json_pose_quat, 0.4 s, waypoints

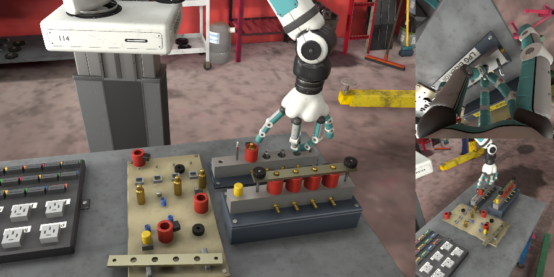R 309 544 934, 0 0 -100, 99 16 0, 8, tips 0 -10 146, 89 -29 145, 7 10 146, -7 10 147, -89 -29 145. Camera 1068 368 1477, -81 -5 -58, -6 100 1
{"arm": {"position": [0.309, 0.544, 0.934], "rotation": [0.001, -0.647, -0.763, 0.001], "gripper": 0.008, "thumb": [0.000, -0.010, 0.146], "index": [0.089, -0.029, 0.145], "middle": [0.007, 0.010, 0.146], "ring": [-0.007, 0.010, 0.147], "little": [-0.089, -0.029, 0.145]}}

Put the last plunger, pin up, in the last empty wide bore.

{"arm": {"position": [0.309, 0.544, 0.922], "gripper": 0.000, "thumb": [0.000, -0.004, 0.143], "middle": [0.002, 0.006, 0.144], "ring": [-0.003, 0.005, 0.144]}}
